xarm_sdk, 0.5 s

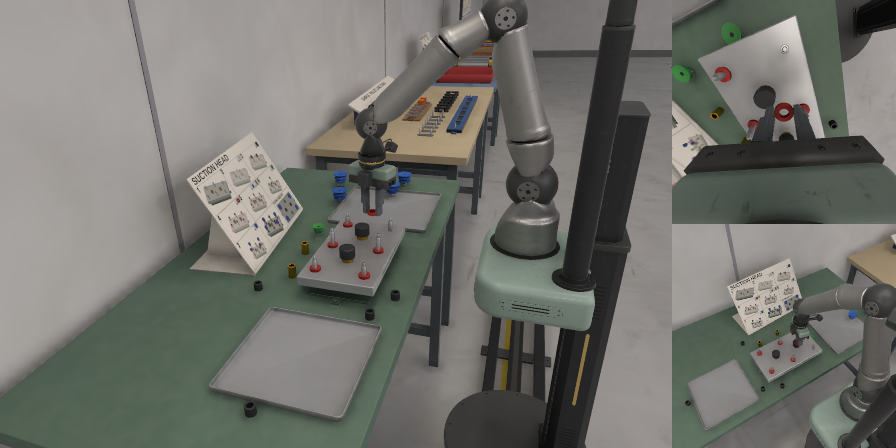R 415 65 154, 0 1 -100, -97 24 0, 27. Base. Camera 60 1218 700, 33 -84 -44, -94 -35 -5
arm.set_servo_cartesian([415.2, 65.4, 153.8, -179.9, 0.4, -104.0])
arm.set_gripper_position(206)
base.move(0.0, 0.0, 0.0)

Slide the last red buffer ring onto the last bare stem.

arm.set_servo_cartesian([388.9, -9.4, 136.9, -180.0, 0.2, -104.1])
arm.set_gripper_position(3)
base.move(0.0, 0.2, 0.0)
